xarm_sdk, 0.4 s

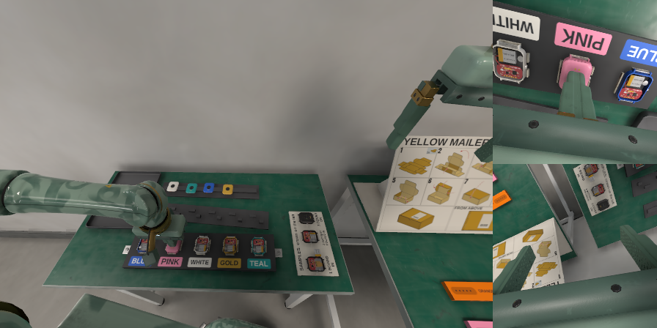R 410 -212 399, 0 0 -100, 0 100 0, 110. L 296 266 39, -1 0 -100, -19 98 0, 0. Base. Camera 146 17 584, 66 15 -74, 22 -98 0
right.set_servo_cartesian([410.0, -212.4, 398.7, 180.0, -0.1, -180.0])
right.set_gripper_position(850)
left.set_servo_cartesian([296.1, 266.2, 38.5, 179.9, -0.4, -169.1])
left.set_gripper_position(0)
base.move(0.0, 0.0, 0.0)

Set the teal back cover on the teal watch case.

right.set_servo_cartesian([410.1, -211.9, 399.3, 180.0, -0.1, -180.0])
left.set_servo_cartesian([310.3, 269.1, 58.4, 179.9, -0.5, -169.1])
left.set_gripper_position(3)
base.move(-0.1, 0.2, 0.0)
